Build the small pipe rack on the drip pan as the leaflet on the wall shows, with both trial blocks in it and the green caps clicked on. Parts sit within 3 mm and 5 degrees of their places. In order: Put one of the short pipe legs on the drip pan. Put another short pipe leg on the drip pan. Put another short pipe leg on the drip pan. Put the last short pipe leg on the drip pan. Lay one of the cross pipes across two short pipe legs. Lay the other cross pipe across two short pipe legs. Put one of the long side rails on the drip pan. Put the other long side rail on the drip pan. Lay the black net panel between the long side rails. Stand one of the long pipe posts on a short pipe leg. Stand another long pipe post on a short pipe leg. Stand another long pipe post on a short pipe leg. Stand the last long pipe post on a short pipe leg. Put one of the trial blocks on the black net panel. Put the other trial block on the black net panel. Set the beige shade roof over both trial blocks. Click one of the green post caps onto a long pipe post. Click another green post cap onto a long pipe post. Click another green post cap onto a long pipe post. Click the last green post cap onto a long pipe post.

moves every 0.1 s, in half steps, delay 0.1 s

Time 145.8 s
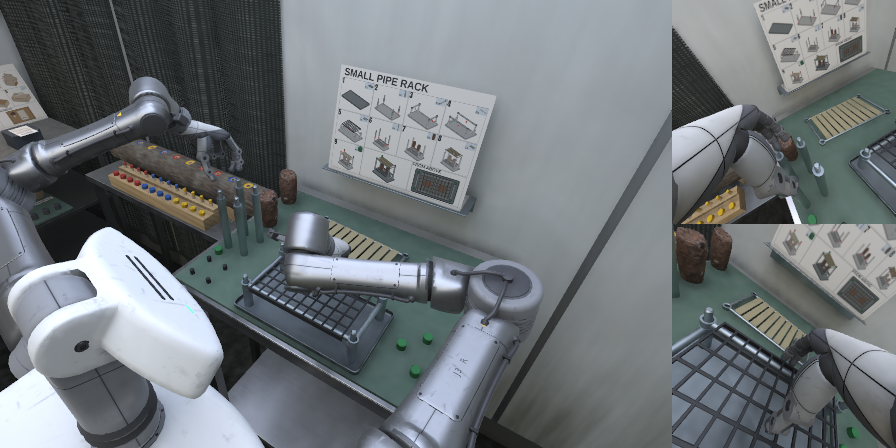C537 R500660411497600500553502585087t510499634i526602636m507602635r489546562e567608346 L432622462523596484443500418049t513481634i525411635m507419635r489456572e339604400

R517460489500498498500r500499506 L447550508491470484500t500498500i500511500m500504500
R537462482500494500500t501503500i500497500m500496500r500500505 L447562508491470484500t500498500i500505500m500503500
R562458473500490500500t501507500i500493500m500493500r500500504 L449576507493472484500t500502500i500501500m501500500
R578454464500488500500t502509500i500490500m500490500e561476430 L455586506495478487500t500496500i500501500m500502500r500500499
R585452462500488500500t502510500i500489500m500489500e561474420 L462594506498484491500t500500501m500501500
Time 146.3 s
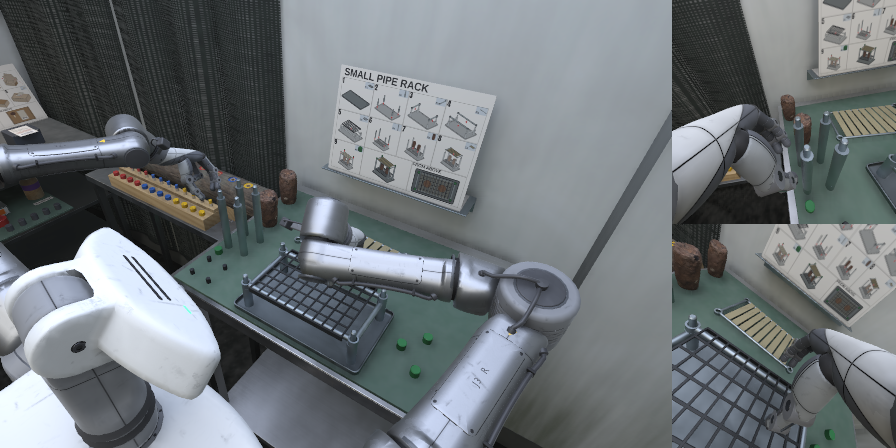C537 R510648407498600500548501588078t511503634i526598636m507598635r489543571e574602338 L418640465542589485466500406039t514477634i525421635m507423635r489456572e330589382

R585450462500486500500t502511500i500489500m500489500e559476413 L472592504499490496500t500499500
R585452460498486500500t502511500i500489500m500489500 L485582501500496498500t500499500i500501500m500499500
R585452460500486498500t502510500i500489500m500489500 L496562499t500499500i500501500r500500501
R585452460500486498500t502510500i500495500m500494500 L501538496
R587450458500486500500i500495500m500495500 L501518496
